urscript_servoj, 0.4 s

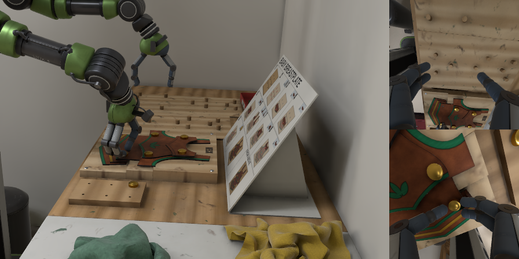R joints 8 -17 92 41 -65 96, 359 -195 6, 0 -1 -100, -47 -88 1, 21, tips 0 -19 129, 12 19 130, -12 19 130. L joints -10 -16 108 -4 -52 -173, 418 166 104, -1 -1 -100, 100 -8 -1, 89, tips 0 53 145, 12 -52 147, -12 -53 146. Torso joints 832. Base. Camera 465 -1261 453, 6 94 -33, 100 -5 4
servoj([0.1375, -0.2933, 1.5990, 0.7110, -1.1425, 1.6710]) # right
rq_move(212) # right
set_thumb([0.000, -0.019, 0.129]) # right
set_index([0.012, 0.019, 0.130]) # right
set_middle([-0.012, 0.019, 0.130]) # right
servoj([-0.1773, -0.2864, 1.8862, -0.0741, -0.9125, -3.0151]) # left
rq_move(75) # left
set_thumb([0.000, 0.053, 0.145]) # left
set_index([0.012, -0.052, 0.147]) # left
set_middle([-0.012, -0.053, 0.146]) # left
set_torso([0.832])
set_base([0.000, 0.000, 0.0000])

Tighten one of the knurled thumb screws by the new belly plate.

servoj([0.1010, -0.1155, 1.4437, 0.5353, -1.7743, 0.8906]) # right
rq_move(208) # right
set_thumb([0.000, -0.021, 0.129]) # right
set_index([0.012, 0.020, 0.130]) # right
set_middle([-0.012, 0.020, 0.130]) # right
set_index([0.012, -0.053, 0.147]) # left
set_middle([-0.012, -0.052, 0.147]) # left
